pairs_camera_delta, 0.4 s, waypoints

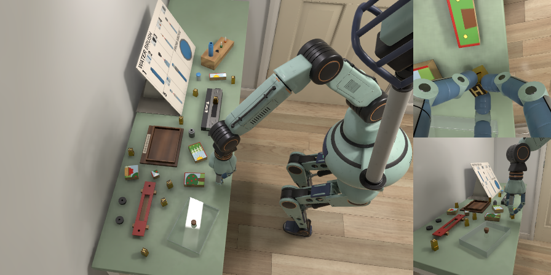R 54 138 1350, 0 57 82, 67 61 -42, 10, tips 0 -14 147, 7 4 145, -14 9 147. Base. Camera 1243, 0 -57 -82

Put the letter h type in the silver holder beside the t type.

position x=-2 y=-62 z=-20 rotation rx=-4.8 ry=-1.4 rz=+18.0 grip=-10 thumb thumb_x=+0 thumb_y=+9 thumb_z=-4 index index_x=-8 index_y=-5 index_z=-5 middle middle_x=+11 middle_y=-8 middle_z=-6
